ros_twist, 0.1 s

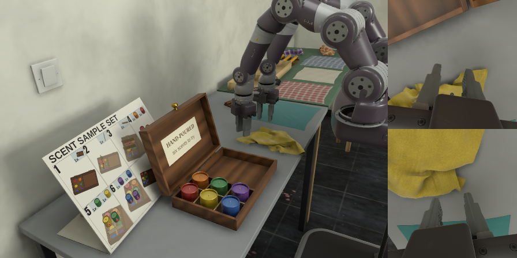R 426 -49 70, 0 1 -100, 100 0 0, 36. L 446 137 87, 1 -1 -100, 84 -55 1, 35. Base. Camera 16 1147 650, 48 -75 -45, -85 -52 -6

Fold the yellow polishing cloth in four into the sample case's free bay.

right_twist: {linear: {x: 0.000, y: 0.000, z: 0.000}, angular: {x: 0.00, y: 0.00, z: 0.00}}
right_gripper: {position: 0.036}
left_twist: {linear: {x: 0.022, y: -0.003, z: -0.009}, angular: {x: -0.02, y: 0.01, z: 0.33}}
left_gripper: {position: 0.035}
cmd_vel: {linear: {x: 0.000, y: 0.000}, angular: {z: 0.00}}
